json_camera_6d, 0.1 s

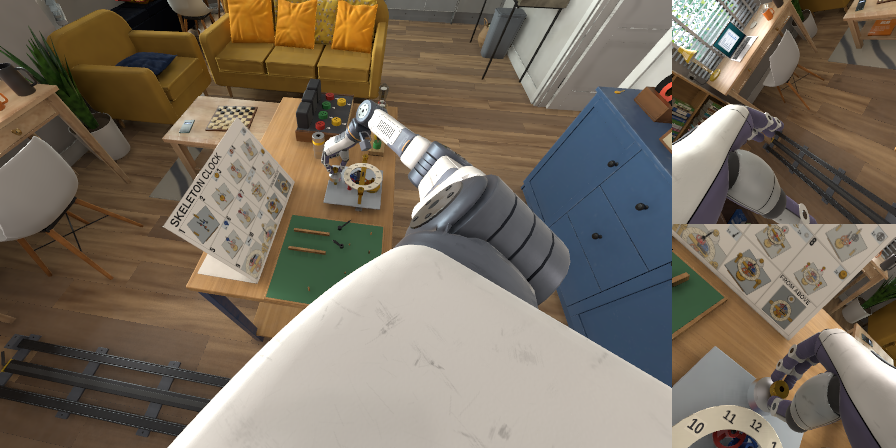R -1 -192 907, 0 58 82, -100 -3 2, 13, tips 15 32 124, 24 61 125, 6 61 125, -10 43 56, -22 42 51. L -477 47 265, 0 57 82, 78 51 -36, 96, tips 15 12 123, 21 -106 124, 4 -106 125, -13 -107 122, -28 -104 102. Base. Head -52 55. Camera 737, 0 -57 -82
{"right": {"position": [-0.001, -0.192, 0.907], "rotation": [-0.034, 0.817, -0.576, -0.999, -0.029, 0.018], "gripper": 0.013, "thumb": [0.015, 0.032, 0.124], "index": [0.024, 0.061, 0.125], "middle": [0.006, 0.061, 0.125], "ring": [-0.010, 0.043, 0.056], "little": [-0.022, 0.042, 0.051]}, "left": {"position": [-0.477, 0.047, 0.265], "rotation": [0.621, -0.642, 0.450, 0.784, 0.508, -0.357], "gripper": 0.096, "thumb": [0.015, 0.012, 0.123], "index": [0.021, -0.106, 0.124], "middle": [0.004, -0.106, 0.125], "ring": [-0.013, -0.107, 0.122], "little": [-0.028, -0.104, 0.102]}, "base": [0.000, 0.000, 0.000], "head": [-0.901, 0.959]}

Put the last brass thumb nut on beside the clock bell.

{"right": {"position": [-0.002, -0.192, 0.909], "rotation": [-0.056, 0.816, -0.575, -0.998, -0.047, 0.030], "gripper": 0.001, "thumb": [0.016, 0.049, 0.119], "index": [0.023, 0.053, 0.122], "middle": [0.006, 0.053, 0.121], "ring": [-0.011, 0.043, 0.056], "little": [-0.022, 0.042, 0.051]}, "left": {"position": [-0.477, 0.047, 0.265], "rotation": [0.621, -0.642, 0.450, 0.784, 0.508, -0.357], "gripper": 0.096, "thumb": [0.015, 0.012, 0.123], "index": [0.021, -0.106, 0.124], "middle": [0.004, -0.106, 0.125], "ring": [-0.013, -0.107, 0.122], "little": [-0.028, -0.104, 0.102]}, "base": [0.000, 0.000, 0.000], "head": [-0.901, 0.959]}
